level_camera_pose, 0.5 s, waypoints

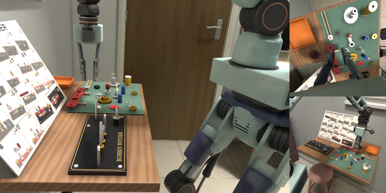R -189 256 871, 1 100 0, 100 -1 8, 28. Base. Camera 1137, 3 35 94, 100 -7 0
R453564468501600500600499508028 B500500500

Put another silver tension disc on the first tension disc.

R447572478500600500600500508028
